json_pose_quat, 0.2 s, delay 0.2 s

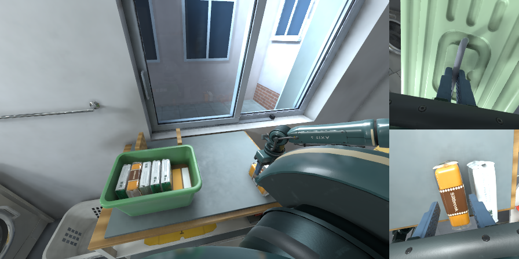R 223 -522 110, 0 -1 -100, -40 -92 1, 52. L 364 500 300, 23 9 -97, -92 -32 -24, 9. Base. Camera 101 -51 609, 66 -47 -58, -58 -82 0
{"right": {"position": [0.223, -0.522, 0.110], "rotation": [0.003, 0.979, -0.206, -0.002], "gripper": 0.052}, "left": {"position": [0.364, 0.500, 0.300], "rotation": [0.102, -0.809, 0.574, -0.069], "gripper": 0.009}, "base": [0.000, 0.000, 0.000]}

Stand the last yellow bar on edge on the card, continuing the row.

{"right": {"position": [0.223, -0.522, 0.101], "rotation": [0.003, 0.979, -0.206, -0.003]}, "left": {"gripper": 0.000}}
